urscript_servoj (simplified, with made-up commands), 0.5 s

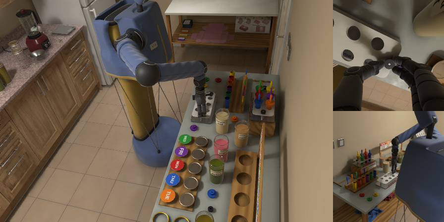R joints 110 41 -125 128 -64 -1 -134, 580 -209 87, -1 0 -100, 59 -80 0, 20, tips 0 -22 176, 15 20 178, -15 21 178. Torso joints 698. Base. Camera 1220 -1433 1397, -44 59 -68, 85 51 -11
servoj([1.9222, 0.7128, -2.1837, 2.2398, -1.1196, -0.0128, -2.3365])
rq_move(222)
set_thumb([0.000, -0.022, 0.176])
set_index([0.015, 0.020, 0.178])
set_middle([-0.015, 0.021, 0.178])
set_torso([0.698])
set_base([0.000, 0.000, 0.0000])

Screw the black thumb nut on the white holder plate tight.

servoj([1.8858, 0.7317, -2.1336, 2.2334, -1.1566, -0.0188, -1.3776])
rq_move(248)
set_thumb([0.000, -0.010, 0.172])
set_index([0.015, 0.011, 0.175])
set_middle([-0.015, 0.012, 0.175])
